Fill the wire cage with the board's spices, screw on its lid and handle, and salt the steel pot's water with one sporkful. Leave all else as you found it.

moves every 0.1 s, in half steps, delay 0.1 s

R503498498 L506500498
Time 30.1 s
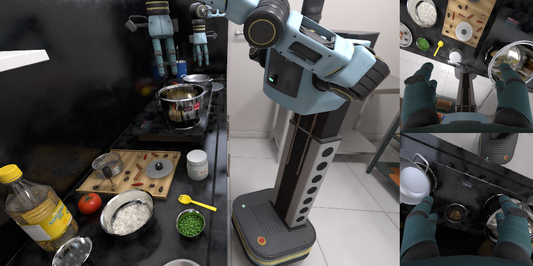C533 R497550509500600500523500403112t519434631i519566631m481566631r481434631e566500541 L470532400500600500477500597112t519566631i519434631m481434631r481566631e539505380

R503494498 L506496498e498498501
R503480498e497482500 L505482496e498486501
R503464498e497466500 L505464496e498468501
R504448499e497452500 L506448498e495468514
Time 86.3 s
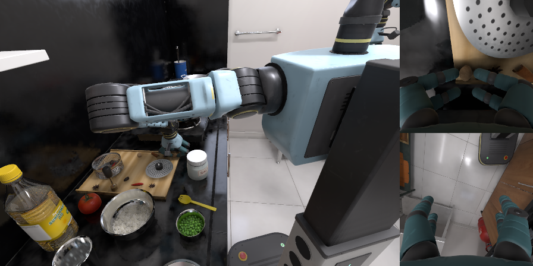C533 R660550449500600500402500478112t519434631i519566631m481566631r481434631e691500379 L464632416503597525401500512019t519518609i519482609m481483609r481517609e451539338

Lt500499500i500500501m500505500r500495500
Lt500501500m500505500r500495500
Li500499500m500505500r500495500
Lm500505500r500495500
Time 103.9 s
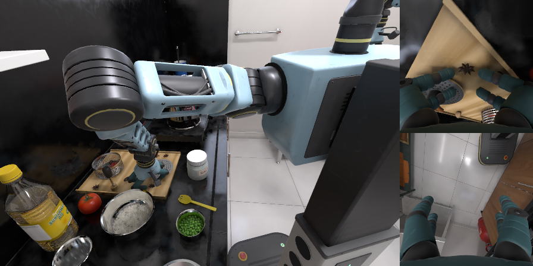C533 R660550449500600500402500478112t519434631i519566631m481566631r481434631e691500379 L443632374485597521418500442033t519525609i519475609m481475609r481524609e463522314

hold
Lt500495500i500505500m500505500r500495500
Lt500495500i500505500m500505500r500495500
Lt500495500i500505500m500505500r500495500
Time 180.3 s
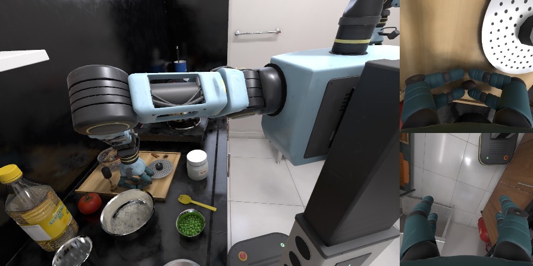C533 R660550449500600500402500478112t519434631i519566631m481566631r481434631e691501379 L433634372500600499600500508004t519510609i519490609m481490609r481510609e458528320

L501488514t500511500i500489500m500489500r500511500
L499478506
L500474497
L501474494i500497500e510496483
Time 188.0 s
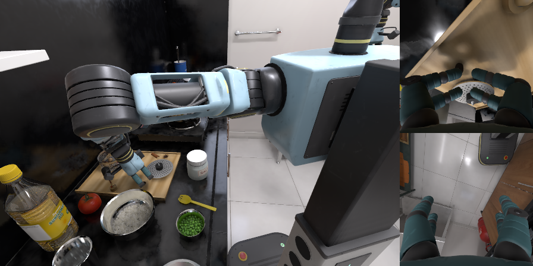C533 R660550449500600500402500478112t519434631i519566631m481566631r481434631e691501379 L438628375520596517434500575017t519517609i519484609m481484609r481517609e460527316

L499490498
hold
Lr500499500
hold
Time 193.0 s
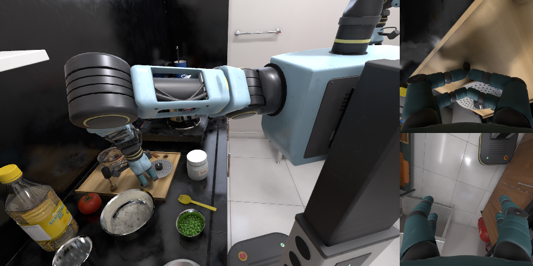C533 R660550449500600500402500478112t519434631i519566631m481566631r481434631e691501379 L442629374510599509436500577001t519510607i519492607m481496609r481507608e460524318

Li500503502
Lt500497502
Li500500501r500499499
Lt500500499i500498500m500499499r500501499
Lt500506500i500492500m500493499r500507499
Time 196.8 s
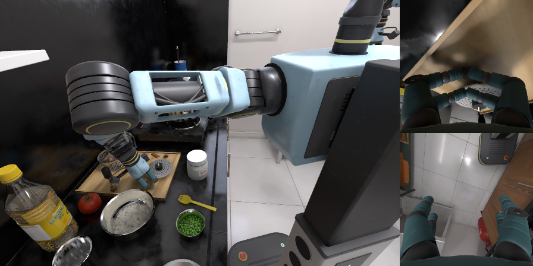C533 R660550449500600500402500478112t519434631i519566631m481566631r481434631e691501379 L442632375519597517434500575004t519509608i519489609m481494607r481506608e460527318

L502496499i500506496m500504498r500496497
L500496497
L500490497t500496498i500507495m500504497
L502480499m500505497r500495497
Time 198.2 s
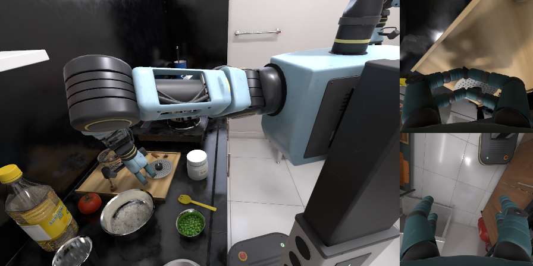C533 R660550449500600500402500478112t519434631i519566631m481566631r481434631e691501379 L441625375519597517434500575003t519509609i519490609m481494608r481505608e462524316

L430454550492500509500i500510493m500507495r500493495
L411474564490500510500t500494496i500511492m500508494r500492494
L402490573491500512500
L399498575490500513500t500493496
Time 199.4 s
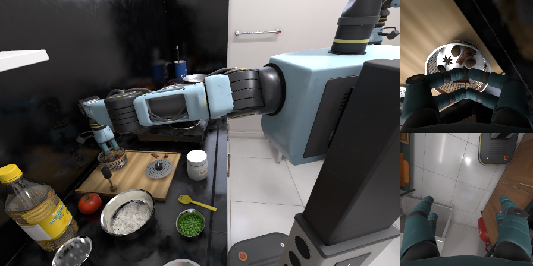C533 R660550449500600500402500478112t519434631i519566631m481566631r481434631e691501379 L396621407502600501434501575003t519509609i519490609m481495607r481505608e451549356

Lt500502500i500498500m500498500r500502500
Lt500504500i500496500m500496500r500504500
Lt500506499i500493499m500492500r500508500
Lt500505500i500495500m500493501r500508501
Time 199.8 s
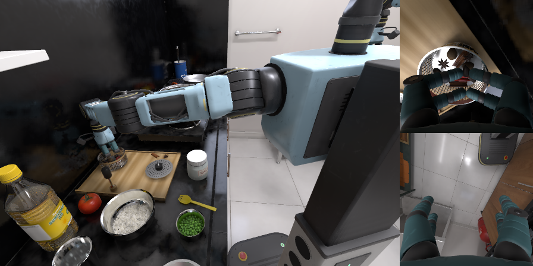C533 R660550449500600500402500478112t519434631i519566631m481566631r481434631e691501379 L395623407500600500434500575009t519512609i519487609m481491608r481508608e451550358

Li500498500m500494501
hold
hold
hold
L513480500500496500500t500507500i500493500m500492500r500508500
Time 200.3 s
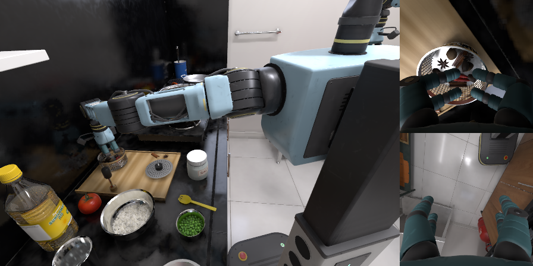C533 R660550449500600500402500478112t519434631i519566631m481566631r481434631e691501379 L395623407500600500434500575016t519516609i519484609m481485608r481515609e451550358

L527462502502492499500
L560464507503480498500
L596478511506470495500m500497500r500503500
L620492513508462494500i500499500
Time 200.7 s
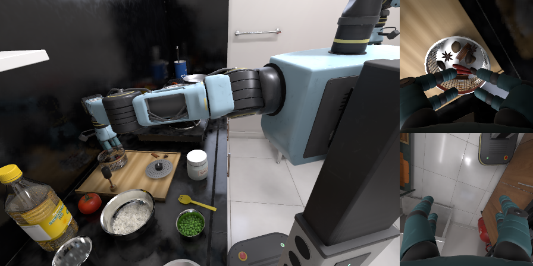C533 R660550449500600500402500478112t519434631i519566631m481566631r481434631e691501379 L399618408500600501430499571028t519522609i519478609m481478609r481522609e450547353

L630496513508458494500
L631498515508458494500
L631500515507458492500
L631500515508458491500
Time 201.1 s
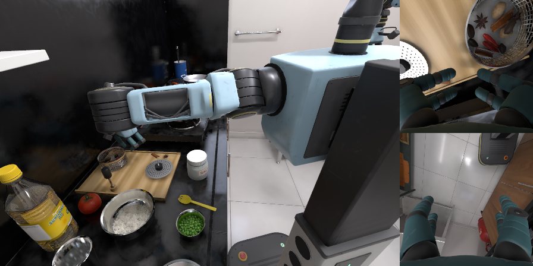C533 R660550449500600500402500478112t519434631i519566631m481566631r481434631e691501379 L421617412501600506414497551030t519523609i519477609m481477609r481523609e450540341

L629504516508458491500
L620520513507462492500
L604538512505468494500
L570550507504478495500
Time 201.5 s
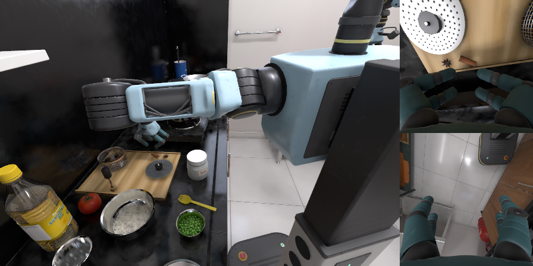C533 R660550449500600500402500478112t519434631i519566631m481566631r481434631e691501379 L444619415502599512404498527030t519523609i519477609m481477609r481523609e451537337

L538550504503488498500
L514536499
hold
hold
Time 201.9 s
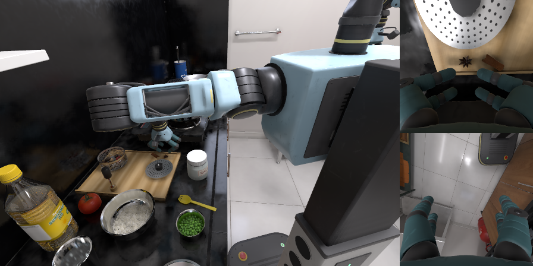C533 R660550449500600500402500478112t519434631i519566631m481566631r481434631e691501379 L454627416502599514401500517030t519523609i519477609m481477609r481523609e451540340

hold
hold
L500510500t500502500i500498500m500498500r500502500
L500520500
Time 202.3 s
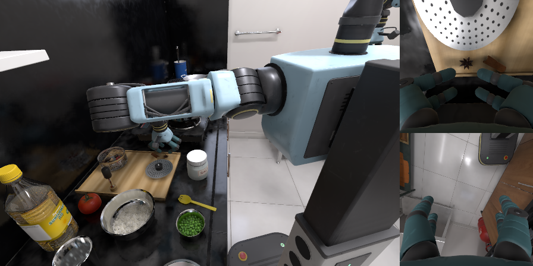C533 R660550449500600500402500478112t519434631i519566631m481566631r481434631e691501379 L454628416502599514401500517030t519523609i519477609m481477609r481523609e451540340

L500526500
L502526499
hold
L500508497
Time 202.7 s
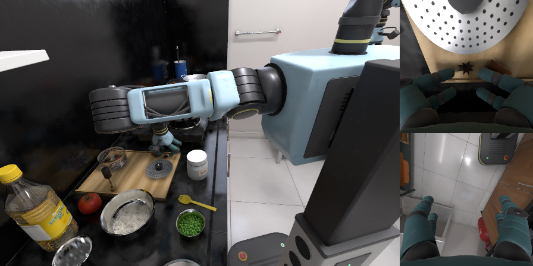C533 R660550449500600500402500478112t519434631i519566631m481566631r481434631e691501379 L454633417502599514402500517034t519525609i519475609m481475609r481525609e450542341

hold
hold
Lt500495500i500505500m500505500r500495500
hold
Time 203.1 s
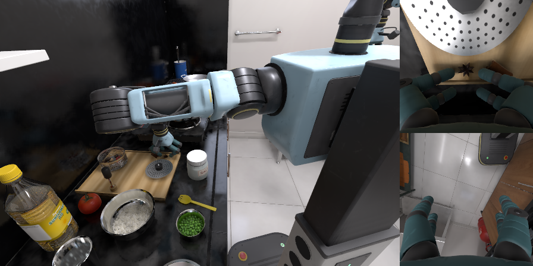C533 R660550449500600500402500478112t519434631i519566631m481566631r481434631e691501379 L454633416502599514401500517033t519525609i519475609m481475609r481525609e450542342

Lt500495500i500505500r500495500
Lt500495500i500505500m500505500r500495500
Lt500495500i500505500m500505500r500495500
Lt500495500i500505500r500495500
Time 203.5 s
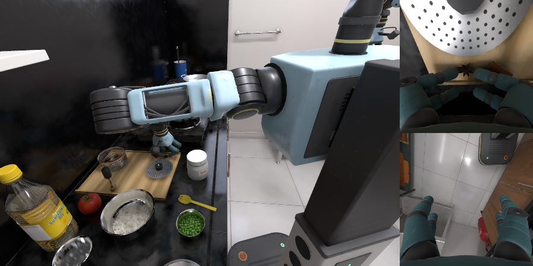C533 R660550449500600500402500478112t519434631i519566631m481566631r481434631e691501379 L454633416502599514402500517020t519518609i519481609m481481609r481519609e450542342

Lt500501500i500500501m500505500r500495500
Lt500502500i500499500m500505500r500495500
Lr500495500
Lm500505500r500495500
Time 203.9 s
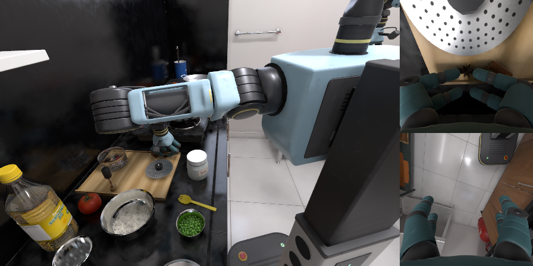C533 R660550449500600500402500478112t519434631i519566631m481566631r481434631e691501379 L454633416502599514402500517018t519517609i519483609m481487609r481513609e450542342

Lm500505500r500495500
Lr500495500
Lm500505500r500495500
Lm500505500
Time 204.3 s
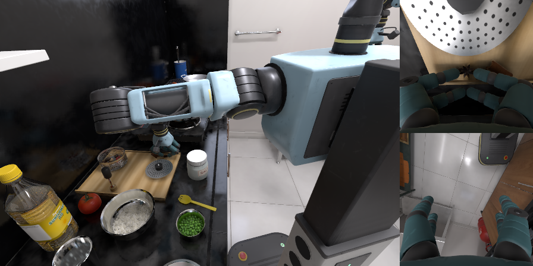C533 R660550449500600500402500478112t519434631i519566631m481566631r481434631e691501379 L454633416502599514402500517019t519518609i519482608m481492609r481507609e450542342

Lt500498499i500502499m500501498r500499498
Lt500497499i500504498m500502497r500498497
L502498499
L502492499i500504499m500503498r500497498
L500484500t500498499i500503499m500503498r500496498
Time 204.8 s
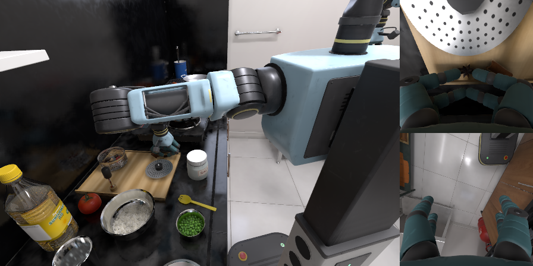C533 R660550449500600500402500478112t519434631i519566631m481566631r481434631e691501379 L454633416502599514402500517015t519516608i519485607m481493608r481506608e450542342

L499480498t500498499i500503499m500504498r500495498
L500480497t500499500i500501500m500502499r500497499
L502486499r500498499
Lm500503499
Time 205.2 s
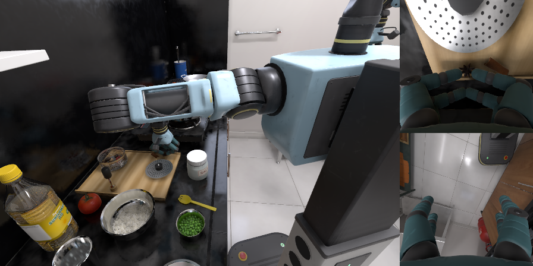C533 R660550449500600500402500478112t519434631i519566631m481566631r481434631e691501379 L453630416502599514401500517013t519515608i519486607m481493608r481505608e451541341

hold
hold
L498478497500498500500
L489456496500496500500
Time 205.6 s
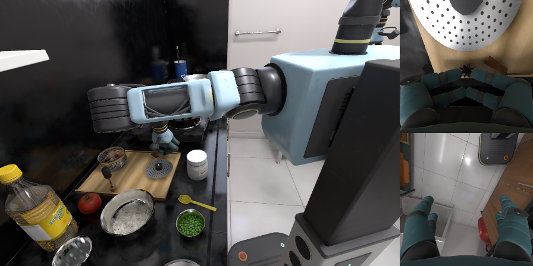C533 R660550449500600500402500478112t519434631i519566631m481566631r481434631e691501379 L454629417502599514401500517013t519515608i519486607m481493608r481506609e451541341

L464440492497486500500
L438440487494476499500
L412456483493466498500
L396478481493460498500i500502499r500497498
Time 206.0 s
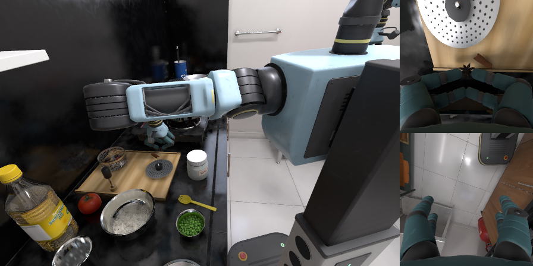C533 R660550449500600500402500478112t519434631i519566631m481566631r481434631e691501379 L448620415501599512400500509013t519515608i519486607m481493609r481506609e451537338

L386494478492456499500
L383500477490456500500t500498499i500503499m500504498r500496498
L383500477490456500500m500505497r500495497
L383500477490456500500t500497499i500504498
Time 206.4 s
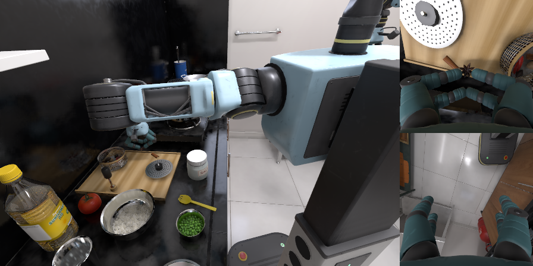C533 R660550449500600500402500478112t519434631i519566631m481566631r481434631e691501379 L428618412501600507401502483013t519515608i519486607m481494609r481506609e451538339

L388500476490456500500t500497498i500505497m500506496r500494496
L397506479491460502500t500496498
L425518483494470502500
L457528489497482502500t500497499m500505497r500495497
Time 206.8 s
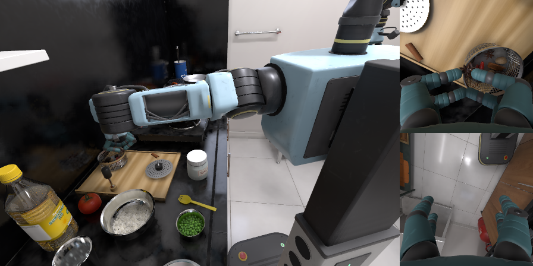C533 R660550449500600500402500478112t519434631i519566631m481566631r481434631e691501379 L407618407501600502410502457012t519515608i519486608m481494608r481505609e450544347

L481524494t500499499i500502499m500502499r500498499
Lt500501500i500499500m500499500r500501500
Lt500504500i500497500m500497500r500503500
Lt500506500i500494500m500495499r500505499
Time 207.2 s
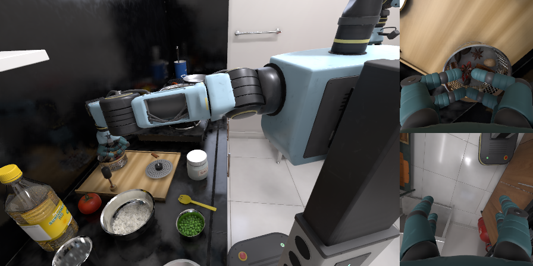C533 R660550449500600500402500478112t519434631i519566631m481566631r481434631e691501379 L401622406501600500413501450012t519515608i519486608m481493609r481506609e450548351

Lt500508501i500491501m500486500r500515500
Lt500504500i500494501
hold
Lm500495500
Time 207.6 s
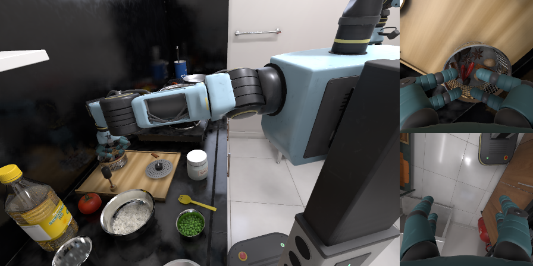C533 R660550449500600500402500478112t519434631i519566631m481566631r481434631e691501379 L401622406500600500413500450027t519522609i519479609m481483609r481517609e450548351

hold
hold
Lt500500501
hold
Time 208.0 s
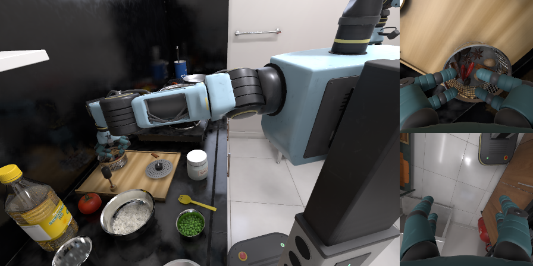C533 R660550449500600500402500478112t519434631i519566631m481566631r481434631e691501379 L401622406500600500413500450028t519522609i519478609m481478609r481522609e450548351

hold
hold
hold
hold
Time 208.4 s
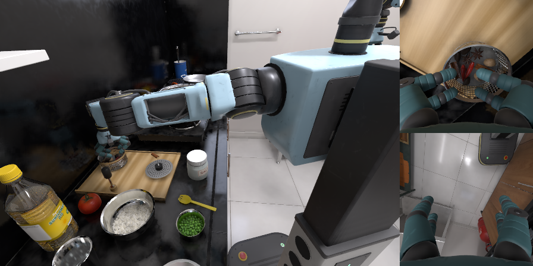C533 R660550449500600500402500478112t519434631i519566631m481566631r481434631e691501379 L401622406500600500413500450028t519522609i519478609m481478609r481522609e450548351

hold
hold
L512482499
L524468499497502500500
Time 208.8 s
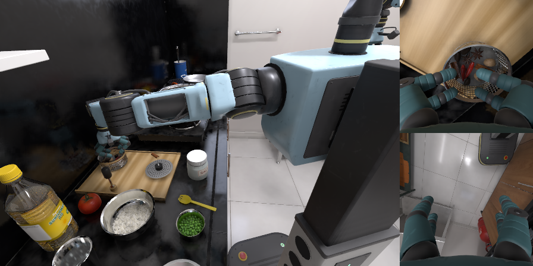C533 R660550449500600500402500478112t519434631i519566631m481566631r481434631e691501379 L401622406500600500413500450028t519522609i519478609m481478609r481522609e450548351

L553470501493506498500
L582482503491508494500
L605494504490510493500
L612498504487510492500
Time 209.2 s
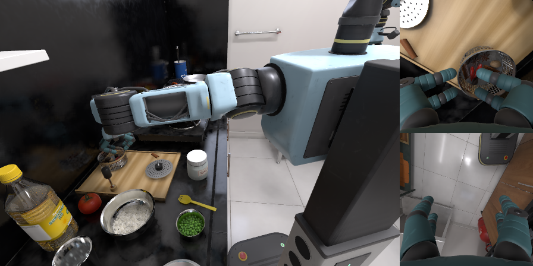C533 R660550449500600500402500478112t519434631i519566631m481566631r481434631e691501379 L409618407501600497412499453028t519522609i519478609m481478609r481522609e450544347

L615500504487512492500
L612504504487512492500
L602522503490510493500
L584542502490508493500
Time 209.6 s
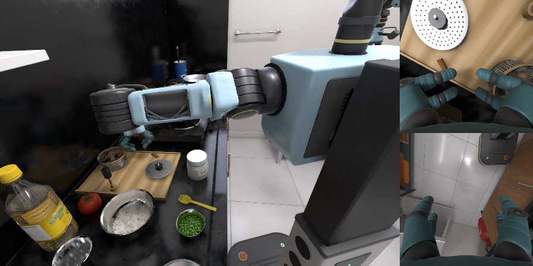C533 R660550449500600500402500478112t519434631i519566631m481566631r481434631e691501379 L430618408504599489409499459028t519522609i519478609m481478609r481522609e450542344

L556552501
L527548500
L512530499
hold
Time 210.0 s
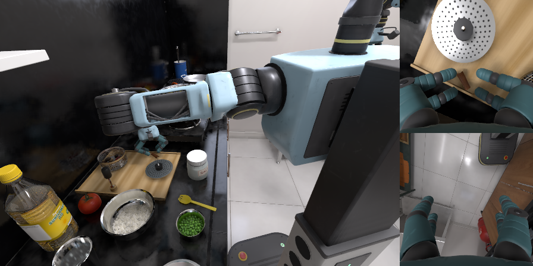C533 R660550449500600500402500478112t519434631i519566631m481566631r481434631e691501379 L441626409506599484407500462028t519522609i519478609m481478609r481522609e450545346

hold
hold
hold
L500512500
L500522500
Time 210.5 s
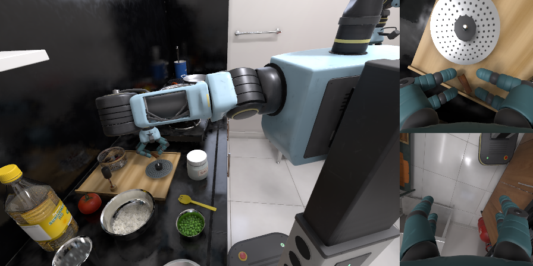C533 R660550449500600500402500478112t519434631i519566631m481566631r481434631e691501379 L442627408507599484407500462028t519522609i519478609m481478609r481522609e450546347

L502530499
L502526499
L500518497
hold
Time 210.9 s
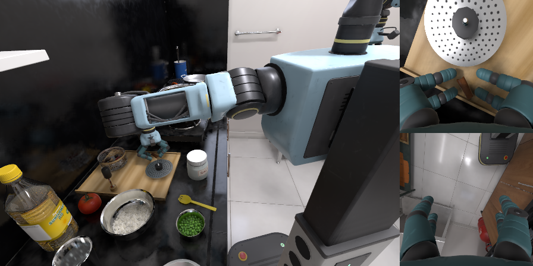C533 R660550449500600500402500478112t519434631i519566631m481566631r481434631e691501379 L442632409507598484407500462028t519522609i519478609m481478609r481522609e450548348

hold
hold
Lt500495499i500505500m500505500r500495500
hold
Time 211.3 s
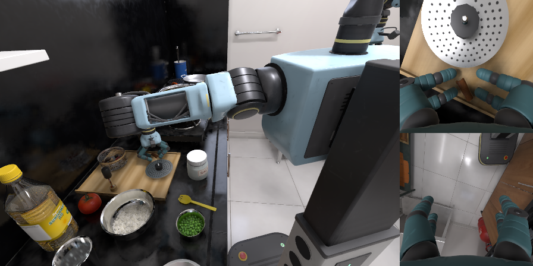C533 R660550449500600500402500478112t519434631i519566631m481566631r481434631e691501379 L441633409506599484407500462027t519522609i519478609m481478609r481522609e450548348

Lt500495499i500505500
Lt500495500i500505500m500504500r500496500
Lt500495501i500505501m500504501r500496501
Lt500496501i500505501m500504501r500496501
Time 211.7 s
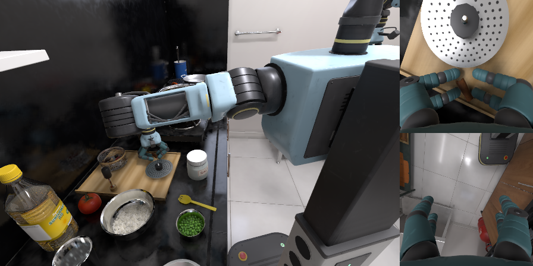C533 R660550449500600500402500478112t519434631i519566631m481566631r481434631e691501379 L441633409506599484407500462015t519515609i519484609m481484608r481516608e450548348

Lt500495500i500505500m500504501r500496501
Lt500495500i500505500m500504501r500496501
Lt500495500i500506500m500502501r500498501
Lt500495500i500505500m500499500r500501500
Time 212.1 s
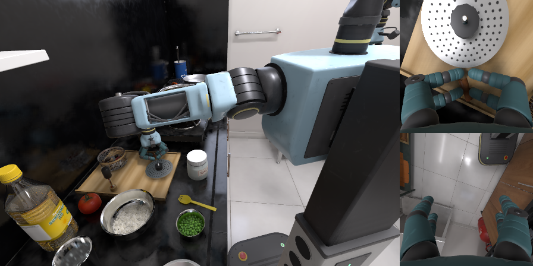C533 R660550449500600500402500478112t519434631i519566631m481566631r481434631e691501379 L441633409506599484407500462003t519509609i519490609m481488609r481512609e450548348

Lt500495500i500505500
Lt500499499i500501498m500503499r500497499
L500498497m500503499r500497499
L500490497t500501498
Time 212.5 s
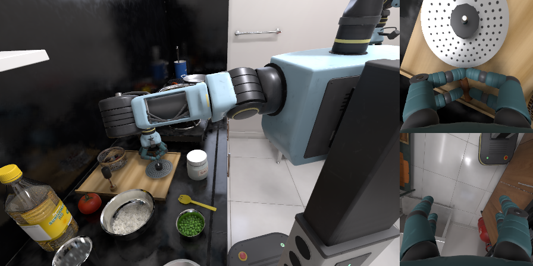C533 R660550449500600500402500478112t519434631i519566631m481566631r481434631e691501379 L441633409507599484407500462000t519506610i519493610m481488608r481512608e450548348

L500482497
L502478499t500499499i500502498m500503498r500497498
L502482499t500497498i500504497m500506497r500494497
Li500505497m500507496r500493496
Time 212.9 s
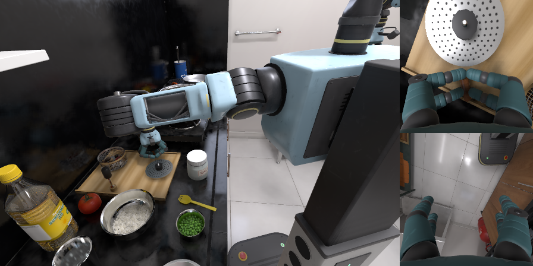C533 R660550449500600500402500478112t519434631i519566631m481566631r481434631e691501379 L441630409507599484407500462000t519507608i519493608m481488609r481511608e450547347

Lt500499499i500503498m500504497r500496497
Lt500501500i500500501m500501499r500499499
Lt500499500i500501500m500499501r500501501
Lt500499500
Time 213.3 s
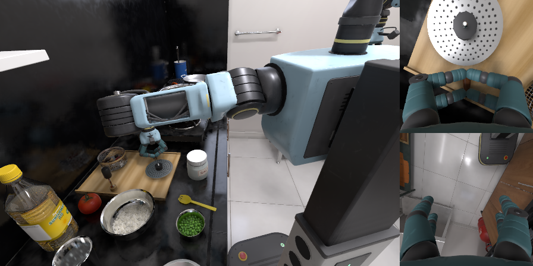C533 R660550449500600500402500478112t519434631i519566631m481566631r481434631e691501379 L441630409507599484407500462000t519507608i519493608m481491607r481508607e450547347

L500496497t500500501i500500499m500499501r500501501
L502494499t500506501i500494501m500495502r500506502
L502494499t500511501i500488501m500490502r500511502
Lt500513500i500487500m500489501r500512501
Li500490500r500508501
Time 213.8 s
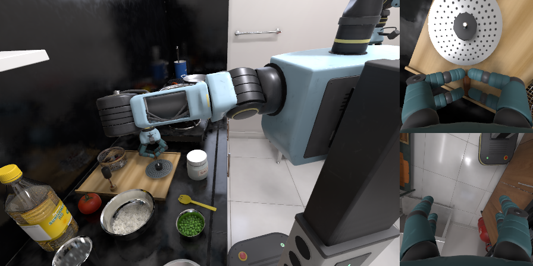C533 R660550449500600500402500478112t519434631i519566631m481566631r481434631e691501379 L442629409507599484407500462007t519512609i519489609m481487608r481513608e450547347

Lr500504500
Lm500498500
hold
hold
L501504494493498498500t500499500i500501500m500501500r500499500
